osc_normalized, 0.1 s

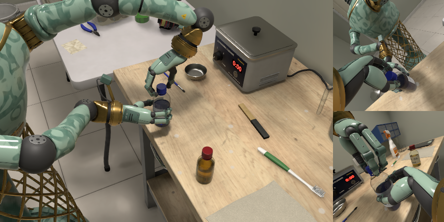R 399 236 61, 35 87 -34, 93 -38 0, 39, tips 14 12 105, 18 63 105, 4 64 105. L 400 240 123, 0 0 -100, 68 73 0, 31, tips 19 -18 104, 20 -62 105, 4 -61 105. Camera 630 -376 675, -24 68 -69, 94 33 0

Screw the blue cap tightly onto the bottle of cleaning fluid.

[0.000, 0.000, 0.000, 0.000, 0.000, 0.000, 0.39, -0.010, 0.001, 0.005, 0.000, 0.000, 0.000, 0.000, 0.000, 0.000, 0.000, 0.000, 0.000, 0.000, 0.000, 0.000, 0.15, 0.000, 0.000, 0.000, 0.000, 0.000, 0.000, 0.000, 0.000, 0.000]
